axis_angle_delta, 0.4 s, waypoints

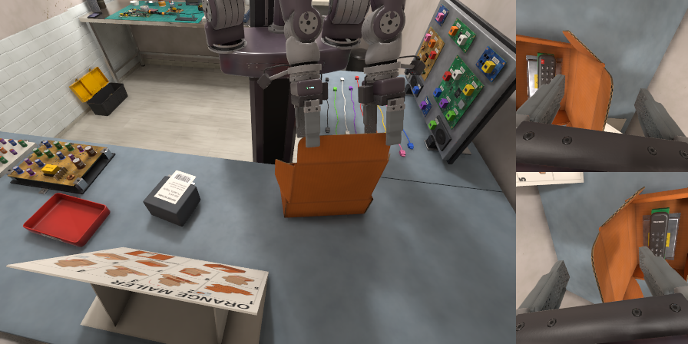R 485 7 293, 48 7 -87, -88 0 -48, 94. L 485 182 291, 46 14 -88, 89 0 46, 94. Base. Camera 913 -120 659, -66 2 -75, 4 100 -2

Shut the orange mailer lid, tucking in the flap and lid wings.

right position: 0.6 -0.9 2.5; rotation: 0.06 0.92 -0.40 10.0
left position: 0.8 1.1 2.5; rotation: -0.33 0.89 0.33 9.3
base: 0.0 0.0 0.0
